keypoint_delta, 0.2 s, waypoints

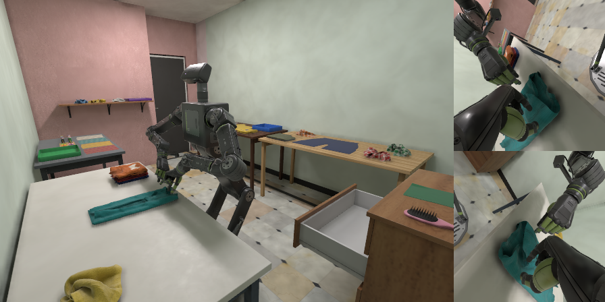R -405 518 1208, -37 89 -26, 58 1 -81, 12, tips 15 27 124, 15 66 125, 7 44 74, -10 40 66, -21 39 60. L -315 522 1096, -36 89 -27, 59 0 -81, 13, tips 15 -27 125, 15 -66 125, 6 -44 74, -10 -40 66, -22 -39 59. Base. Camera 1370, -1 27 96, 100 2 0

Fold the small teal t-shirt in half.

R507521503499497492494497499t500500500i499500500m500500500r500500500l500500500 L502516507493497500498497492t500500500i499500500m500500500r500500500l501500499 B500500500
